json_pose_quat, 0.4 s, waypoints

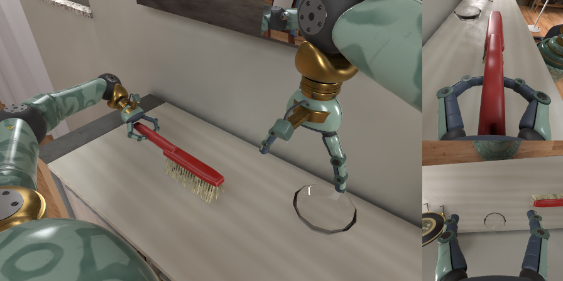R 353 -61 311, 0 0 -100, 0 100 0, 83, tips 0 -50 96, 0 49 97. L 442 338 101, 0 -88 -47, -100 0 0, 17, tips 0 15 85, 0 -13 85. Camera 81 -151 553, 61 51 -61, 65 -76 1
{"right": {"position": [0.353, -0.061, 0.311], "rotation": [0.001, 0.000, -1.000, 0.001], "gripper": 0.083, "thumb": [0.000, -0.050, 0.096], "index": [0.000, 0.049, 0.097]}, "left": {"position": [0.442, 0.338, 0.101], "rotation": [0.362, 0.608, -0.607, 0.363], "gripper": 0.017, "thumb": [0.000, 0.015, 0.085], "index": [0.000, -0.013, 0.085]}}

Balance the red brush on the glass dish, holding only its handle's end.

{"right": {"position": [0.352, -0.061, 0.311]}, "left": {"position": [0.448, 0.325, 0.109], "rotation": [0.359, 0.610, -0.608, 0.360], "gripper": 0.003, "thumb": [0.000, -0.001, 0.074], "index": [0.000, 0.009, 0.067]}}
